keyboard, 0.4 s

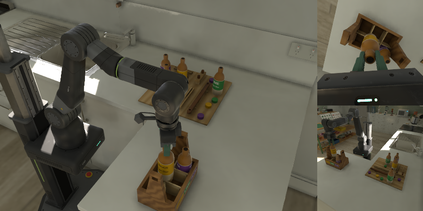R 25 761 652, 0 100 1, -6 -1 100, 25. Camera 1924, 0 65 76, 100 0 0

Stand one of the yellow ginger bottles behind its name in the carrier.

> d11 f9 s45 x25
